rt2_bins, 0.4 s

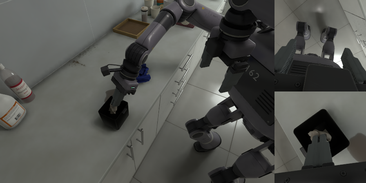R 635 -120 109, 48 19 -85, 38 -93 1, 2. L 342 -6 287, 0 0 -100, 0 -100 0, 94. Camera 617 265 599, -12 -64 -76, -97 22 -4

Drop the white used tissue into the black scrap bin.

0 128 128 128 128 128 128 141 128 128 128 128 128 128 0
